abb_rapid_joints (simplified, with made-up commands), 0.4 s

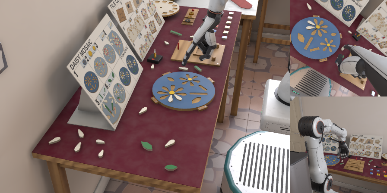R joints 1 -12 122 -20 74 -22, 416 17 71, -49 -1 -87, 87 1 -49, 0, tips 47 111 134, 38 204 138, 8 57 91, -14 53 85, -31 52 81. Torso joints 321. Base. Camera 241 1462 969, 26 -75 -61, -95 -31 -3
MoveAbsJ [0.8,-12.0,121.5,-20.3,73.7,-22.2], v10, fine, tool0;
g_MoveTo 0.0;
Set_thumb [46.7,110.8,134.4];
Set_index [38.2,203.5,137.9];
Set_middle [7.7,57.3,90.7];
Set_ring [-13.6,53.0,85.0];
Set_little [-31.3,52.4,81.1];
Set_torso [320.6];
Set_base [0.0,0.0,0.0];

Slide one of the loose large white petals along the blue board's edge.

MoveAbsJ [0.8,-11.3,123.1,-19.3,70.9,-21.2], v40, fine, tool0;
Set_thumb [47.2,110.5,134.8];
Set_index [38.2,202.9,138.4];
Set_middle [7.6,56.5,91.2];
Set_ring [-13.6,53.0,84.8];
Set_little [-31.2,52.5,81.3];
